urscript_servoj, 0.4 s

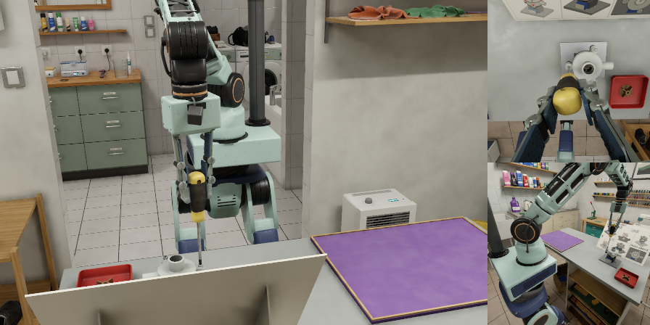R joints 38 40 38 72 -24 75 -14, 587 -158 275, 0 0 -100, 24 -97 0, 31. Torso joints 400. Base. Camera 1452 -252 636, -92 20 -34, 22 97 -2
servoj([0.6672, 0.7029, 0.6666, 1.2632, -0.4251, 1.3156, -0.2507])
rq_move(198)
set_torso([0.400])
set_base([0.000, 0.000, 0.0000])

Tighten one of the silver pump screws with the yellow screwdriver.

servoj([0.5656, 0.6659, 0.4832, 1.2679, -0.3019, 1.2793, 0.5390])
rq_move(255)
